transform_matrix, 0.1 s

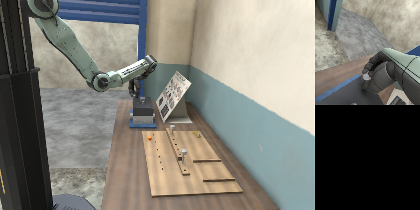R 305 521 940, 0 0 -100, -79 61 0, 20, tips 19 34 149, 31 72 150, 8 74 150, -13 48 80. Base. Camera 748 -782 1343, -20 92 -32, 97 23 7
matrix: -0.611 -0.791 -0.002 0.305 -0.791 0.611 -0.001 0.521 0.002 0.001 -1.000 0.940; gripper: 0.020; thumb: 0.019 0.034 0.149; index: 0.031 0.072 0.150; middle: 0.008 0.074 0.150; ring: -0.013 0.048 0.080
base: 0.000 0.000 0.000

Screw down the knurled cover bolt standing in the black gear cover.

matrix: -0.806 -0.592 0.003 0.306 -0.592 0.806 -0.008 0.521 0.002 -0.008 -1.000 0.940; gripper: 0.002; thumb: 0.020 0.046 0.146; index: 0.030 0.068 0.148; middle: 0.008 0.067 0.148; ring: -0.013 0.048 0.077
